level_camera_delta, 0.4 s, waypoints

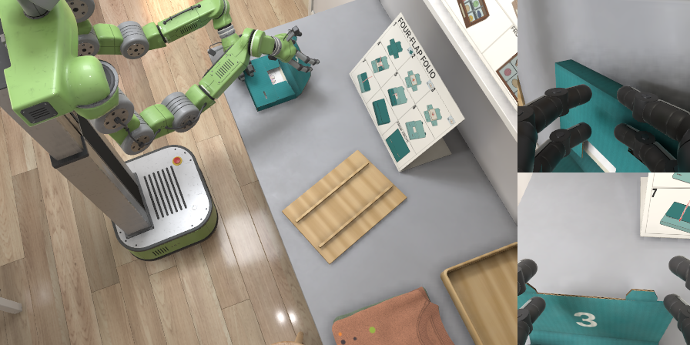R 62 1384 1053, 64 68 36, 44 6 -90, 108, tips 19 -62 147, 18 62 146, -18 62 147, -18 -61 147. L -148 1485 1039, 35 69 -64, -30 72 62, 20, tips 18 18 146, 18 -18 147, -18 -18 146, -18 18 147. Base. Camera 1538, -6 91 40, 100 7 0

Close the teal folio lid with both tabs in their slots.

R491504525494511499501t500500500i500500501m500500500r500500500 L497509499498500502501t500500500i500500499m500500500r500521502 B500500500
